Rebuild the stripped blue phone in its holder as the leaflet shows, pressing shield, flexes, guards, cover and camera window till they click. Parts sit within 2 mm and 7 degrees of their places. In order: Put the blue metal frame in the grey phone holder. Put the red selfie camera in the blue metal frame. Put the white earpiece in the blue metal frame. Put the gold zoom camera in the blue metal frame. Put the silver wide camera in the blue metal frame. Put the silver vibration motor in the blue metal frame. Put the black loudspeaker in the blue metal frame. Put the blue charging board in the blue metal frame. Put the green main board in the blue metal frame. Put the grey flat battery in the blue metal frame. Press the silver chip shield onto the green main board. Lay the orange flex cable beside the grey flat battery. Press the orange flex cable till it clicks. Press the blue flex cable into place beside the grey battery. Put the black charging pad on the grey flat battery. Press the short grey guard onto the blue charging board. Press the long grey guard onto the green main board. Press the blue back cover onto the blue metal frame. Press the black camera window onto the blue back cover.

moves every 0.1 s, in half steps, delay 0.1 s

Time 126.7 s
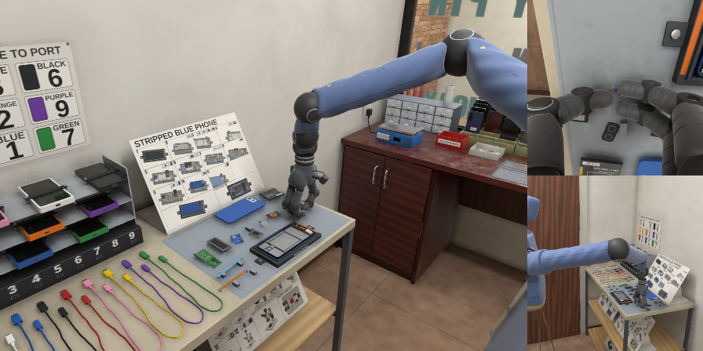C525 R530660515500600500432500427002t500487659i515513661m485510660e633534510

Rt500502498i500497498m500500499
Rt500504497i500496497m500499499
Rt500506497i500494497m500499498
Rm500498499
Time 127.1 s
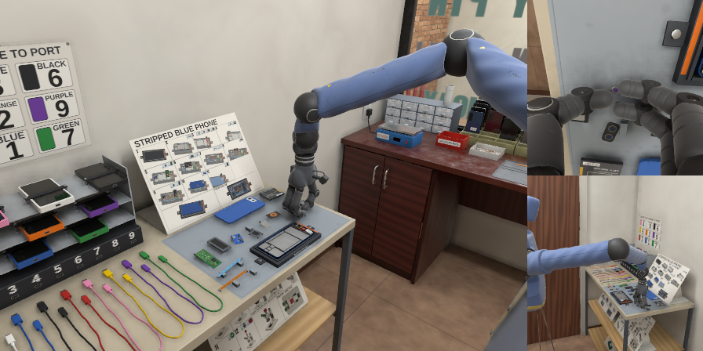C525 R531661516500600500432500427001t500487659i515513661m485509659e633535510

hold
hold
R500492498
R498484496
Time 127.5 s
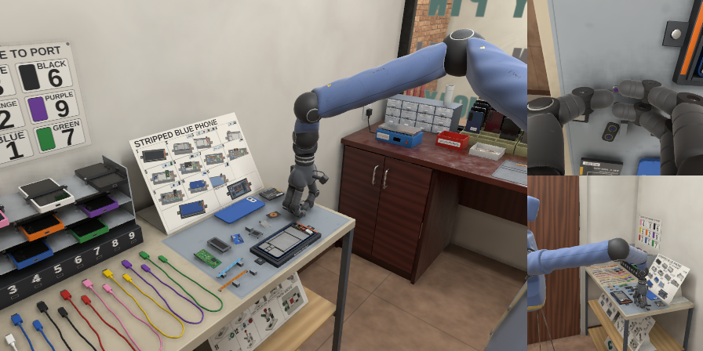C525 R531660516500600500432500427000t500488659i515513661m485507658e633534510

R493474486
R485470469e484486493
R470468447e470480489
R459472426
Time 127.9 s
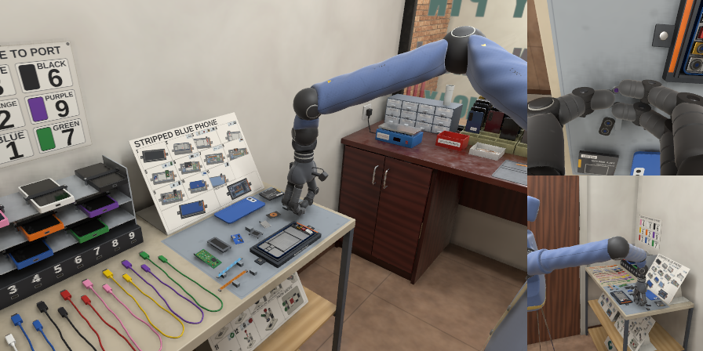C525 R529656512500600500432500427000t500488659i515513661m485507658e631531508

R451480412
R450490408
R448496406e437502485
R450498406e435498481
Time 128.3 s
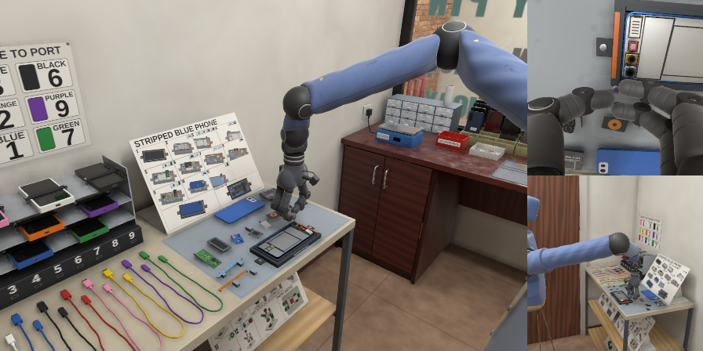C525 R518653493500600500432500427000t500488659i515513661m485507658e619529505

R448498406e435502481
R450500408e435508481
R451502412e435510479
R457504420500500500500e441510480
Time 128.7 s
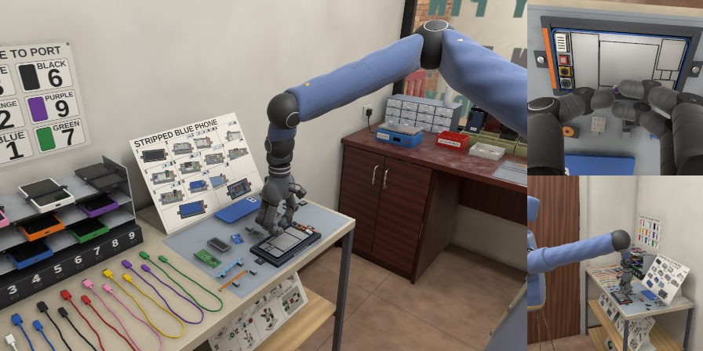C525 R508653474500600500432500427000t500488659i515513661m485507658e605529500

R468504443
R481502463
R493500484i500492496
hold
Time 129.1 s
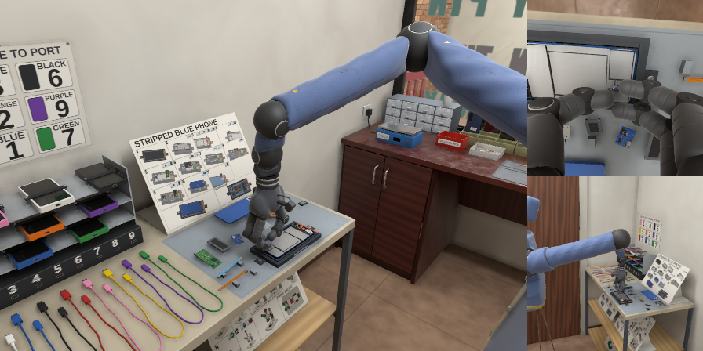C525 R502654463500600501431501427000t500488659i515513661m485507658e598530498

R500498498
hold
hold
R500502498
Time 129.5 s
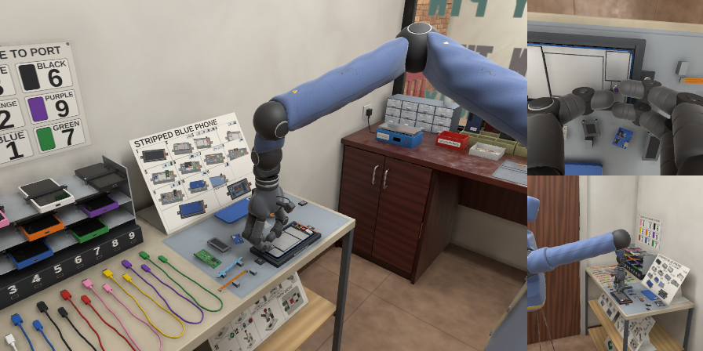C525 R502654463500600500432500427000t500488659i515513661m485507658e598530498

R502506498
R502508498
R500506498
hold
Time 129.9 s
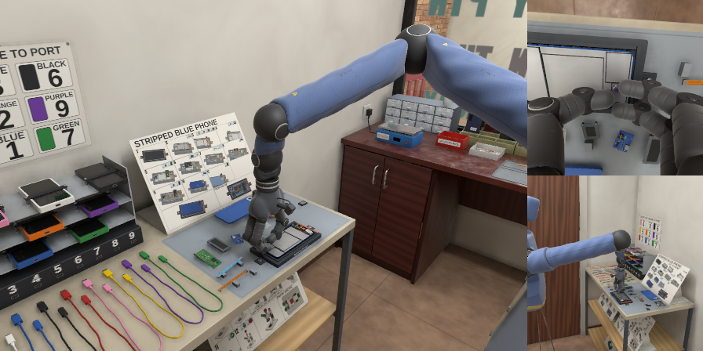C525 R502656463500600500431500427000t500488659i515513661m485507658e598531498

R500500498
R500500498
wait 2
Rt500502499i500496498
Rt500500499i500499500
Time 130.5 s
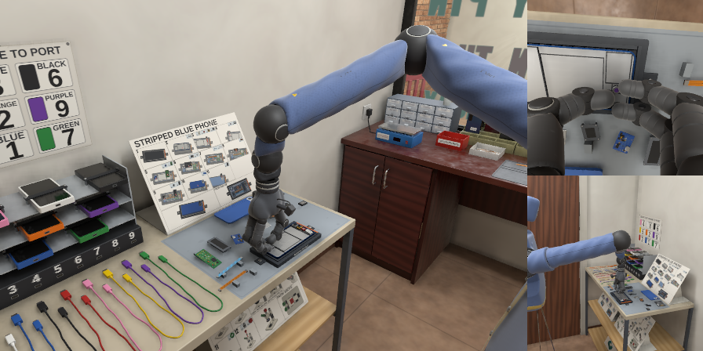C525 R502656463500600500432500427000t500488659i515513661m485507658e598532498

Rt500498500i500502500m500502500
Rt500497500i500503500m500503500
Rt500496500i500505500m500505500
Rt500496500i500506500
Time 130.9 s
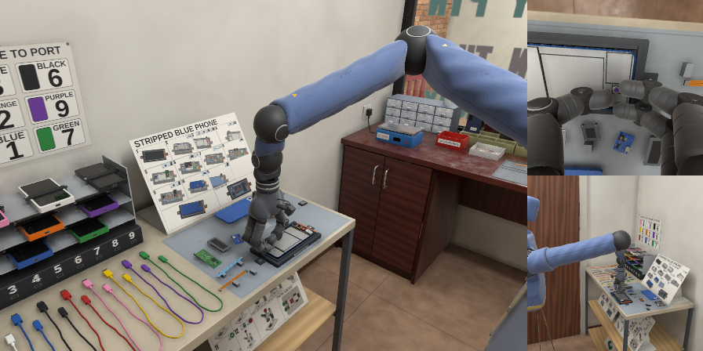C525 R502657463500600500431500427005t500485659i515515660m485510658e598532498

Ri500506501m500503500
hold
Ri500504502
Ri500504502
Ri500504502
hold
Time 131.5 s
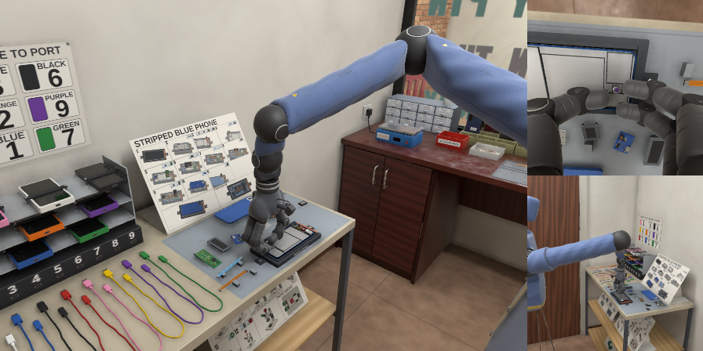C525 R502656463500600500432500427011t500482658i515518660m485512658e598532498

hold
R498496496
R498494496i500504503
R500490498
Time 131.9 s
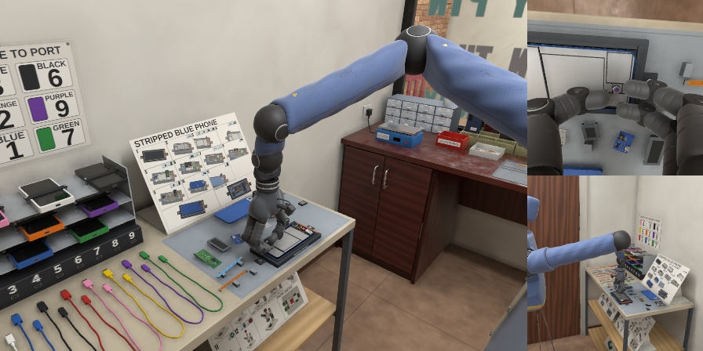C525 R502656463500600500432500427012t500482659i515520661m485512658e598531498

hold
R500494498i500497499m500502501
Ri500495498m500503501
Rm500503502
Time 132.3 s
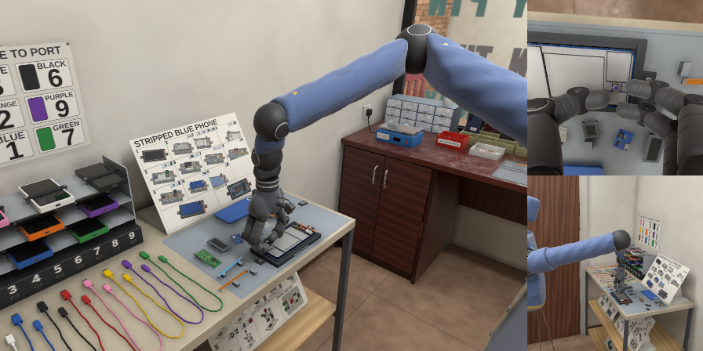C525 R502655463500600500432500427013t500482659i515521662m485513658e598531498

Ri500497498
R500496498t500496500i500502499m500505501
R500492498
R504488504502496500500m500504500
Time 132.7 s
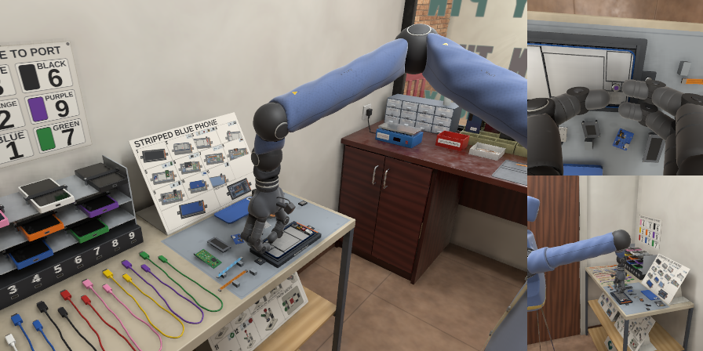C525 R502655463500600500432500427015t500480659i515519660m485517660e598531498

R509486516502488500500
R520488539500474500500e532486509
R531492563498458500500e545484514
R539494582500448500500
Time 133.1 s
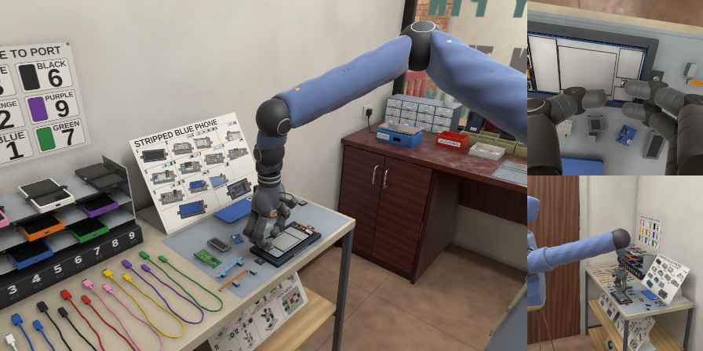C525 R505653470500600500442500418020t500478659i515520661m485520660e605527499

R544496592500442500500
R546498594500438500500
R544496596500438500500e548484508
R544496598502438500500
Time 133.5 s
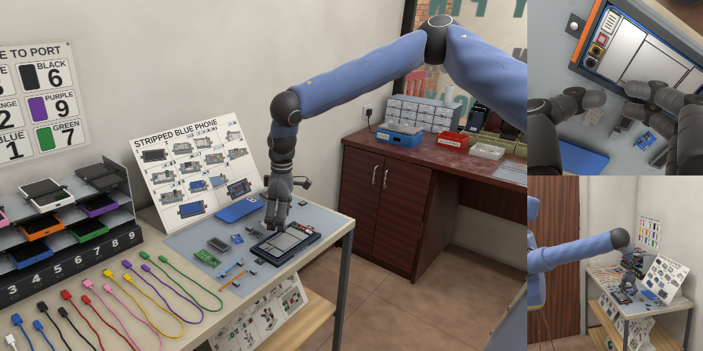C525 R514653490499600499483499401020t500478659i515520661m485520660e617524502

R544496594502438500500
R546496596502438498500e545516518
R546498596502436498500e541520518
R546500594502440500500e539524518
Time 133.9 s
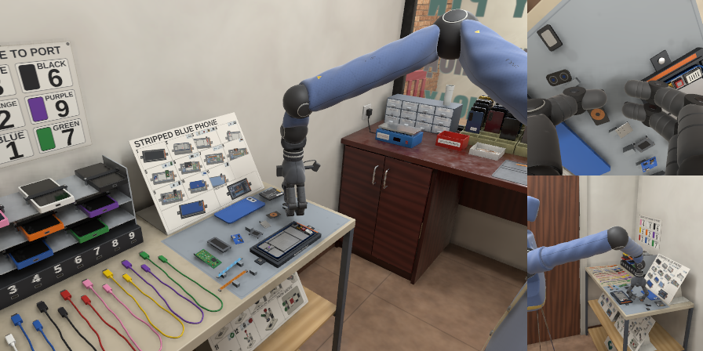C525 R524652511500600500529500404020t500478659i515520661m485520660e627525505

R541502586502444500500e533526515
R533506567502454498500e520522511
R522508545502470498500e506510504
R511508522502484500500
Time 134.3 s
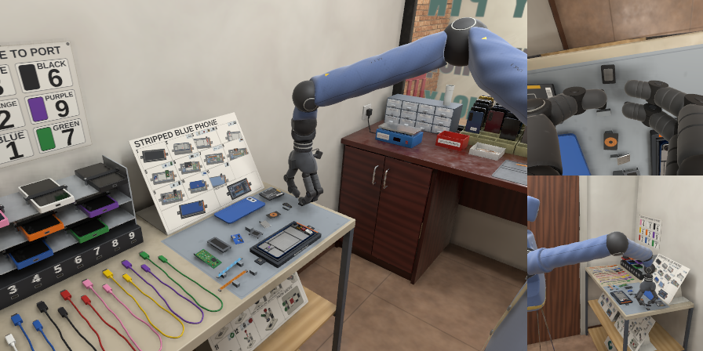C525 R532654528500600499562499422020t500478659i515520661m485520660e632528507

R504508506502494500500
hold
R498500496
hold
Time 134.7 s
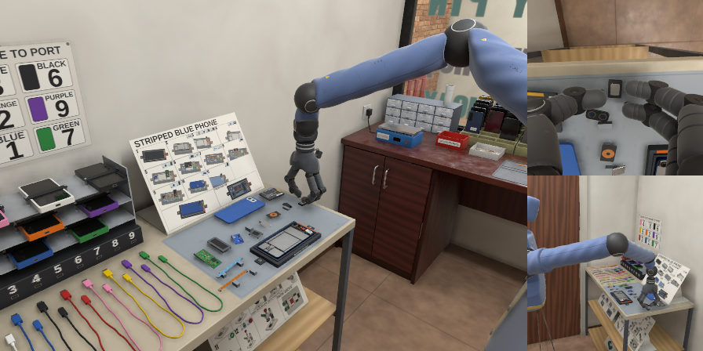C525 R532656531500600500565500424020t500478659i515520661m485520660e632528507

hold
hold
R500504496e500518506
R502512496500498500500e502530510
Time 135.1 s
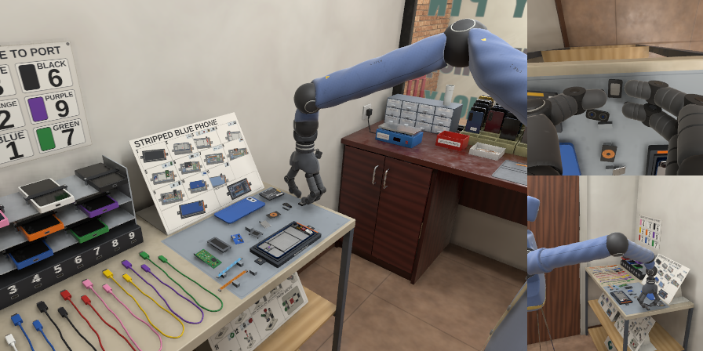C525 R532656530500600500565500424020t500478659i515520661m485520660e632529508

R502514498e502536512
R500512498e500532510
R500508498e498522506
R500504496
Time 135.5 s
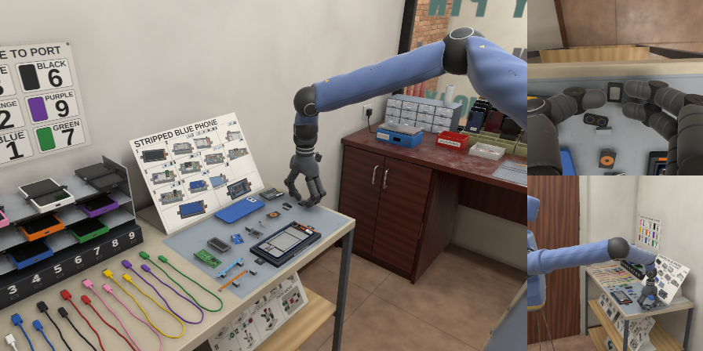C525 R532660530500600500566500425020t500478659i515520661m485520660e633534510

hold
R500498498
hold
hold
hold
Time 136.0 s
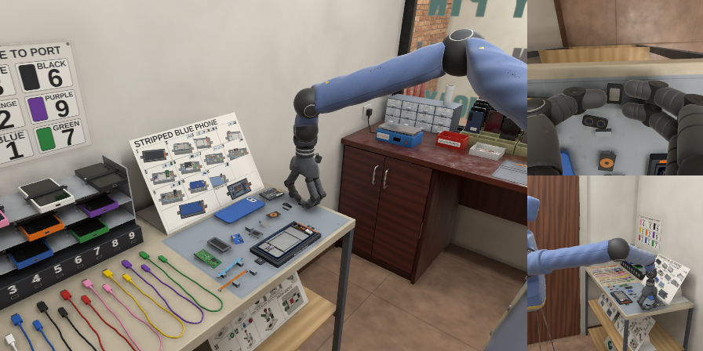C525 R532660530500600500566500425020t500478659i515520661m485520660e633534510

Rt500506500i500495499m500496500
Rm500495500
Rt500506500i500495500
Rt500499500i500499500m500501500
Rt500501498i500498499m500499499
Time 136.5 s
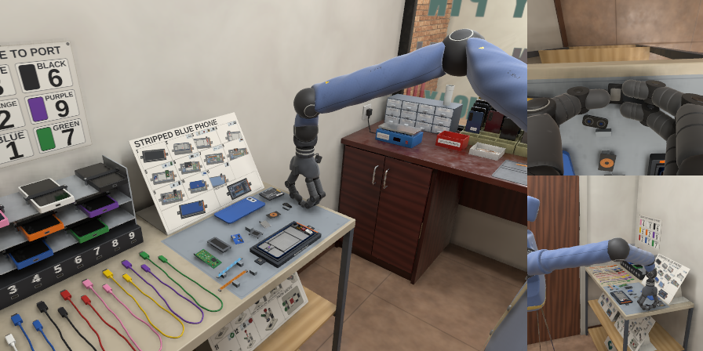C525 R532660530500600500566500425013t500482660i515517661m485517661e633534510

Rt500502497m500498498
Rm500498499
Ri500498498
Rt500503499
